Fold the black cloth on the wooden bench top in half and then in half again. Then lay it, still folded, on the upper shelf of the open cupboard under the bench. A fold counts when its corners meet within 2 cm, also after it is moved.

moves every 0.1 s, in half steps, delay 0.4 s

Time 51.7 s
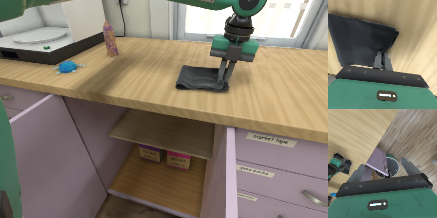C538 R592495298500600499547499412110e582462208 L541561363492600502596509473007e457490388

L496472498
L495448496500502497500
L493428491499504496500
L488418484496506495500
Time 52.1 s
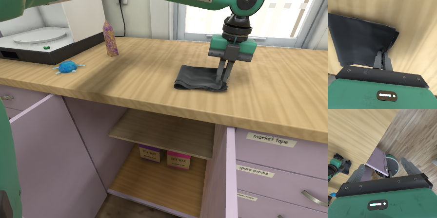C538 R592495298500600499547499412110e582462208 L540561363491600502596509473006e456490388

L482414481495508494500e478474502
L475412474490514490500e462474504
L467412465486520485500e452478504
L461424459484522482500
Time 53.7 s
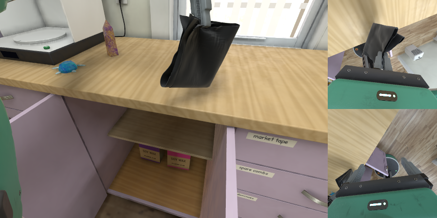C538 R592495298500600499547499412110e582462208 L516516339514590459565461435005e421487390

L462534431479526499500e497512500
L470556429485520504500e511518504
L481574433491512507500e526516505
L495586441497502510500
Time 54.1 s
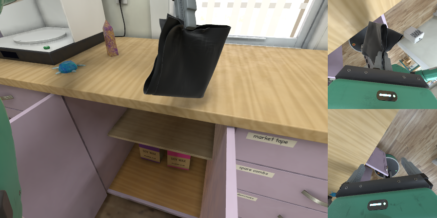C538 R592495298500600499547499412110e582462208 L507517328508581442549446432005e416489389

L504592449504494512500
L510594457510490513500
L513590465513486513500
L514572472511486511500
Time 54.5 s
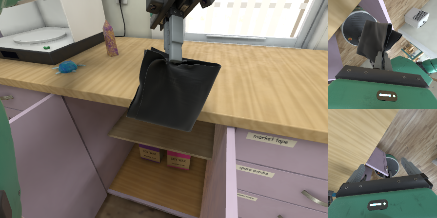C538 R592495298500600499547499412110e582462208 L502530314498575434542441432005e420493390

L512548483509490508500
L505524491
L500506497
hold
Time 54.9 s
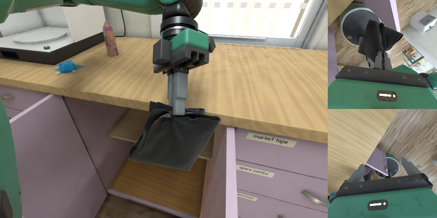C538 R592495298500600499547499412110e582462208 L504551305495579438553450432005e431498391

L499498498
hold
hold
hold
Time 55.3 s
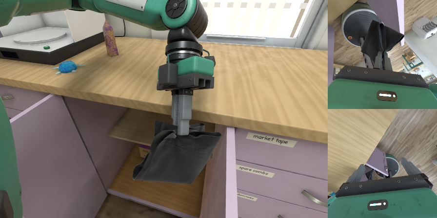C538 R592495298500600499547499412110e582462208 L505556304495580441557453432005e433499391

hold
hold
hold
hold
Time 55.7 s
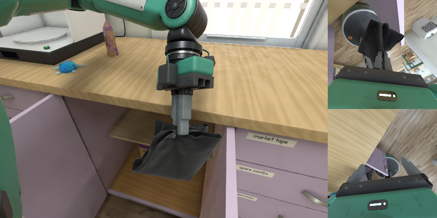C538 R592495298500600499547499412110e582462208 L505556304495580441557453432005e433499391

hold
hold
hold
hold
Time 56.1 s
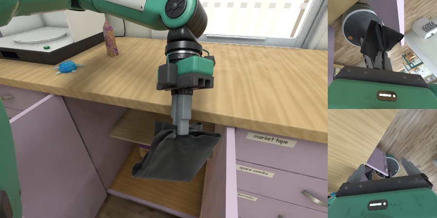C538 R592495298500600499547499412110e582462208 L505556304495580441557453432005e433499391

hold
hold
hold
hold
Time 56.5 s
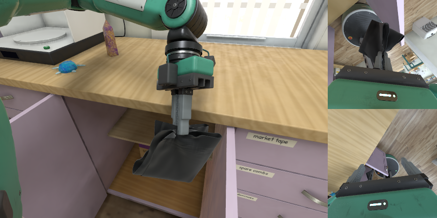C538 R592495298500600499547499412110e582462208 L505556304495580441557453432005e433499391

hold
hold
hold
hold
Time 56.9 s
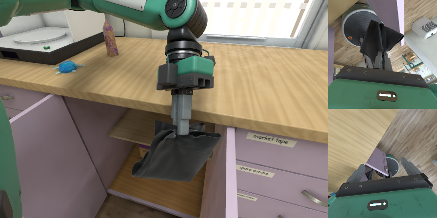C538 R592495298500600499547499412110e582462208 L505556304495580441557453432005e433499391

hold
R498488497e498486501 L500488497e503484500
R498472497e498470501 L500472497e503468500
R499456496e500458503 L498458497e503458500
R499448496e498456504 L498450497e503454500
R500444497e496454505 L499444498e503454500
R499450498e498458504 L499450498e503458500
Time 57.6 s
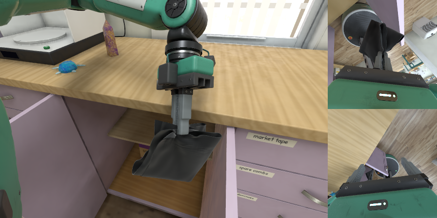C538 R592493298500600499547499412110e582459208 L505554304495580441557453432005e433495391

R499458498e500460503 L499458496e503458500
R499472496e503468500 L499470496e504464499
R499488496 Le503484500
hold
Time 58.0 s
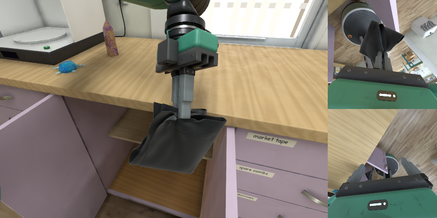C538 R592482298500600500547499412110e582449208 L505543304495580441556453432005e433485391

hold
hold
hold
hold
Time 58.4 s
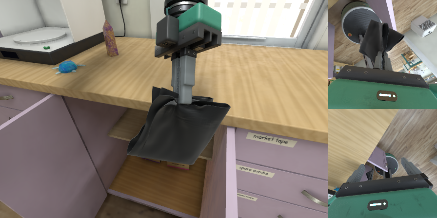C538 R592478298500600499547499412110e582444208 L505538304495580441557453432005e433481391

hold
hold
hold
hold
hold
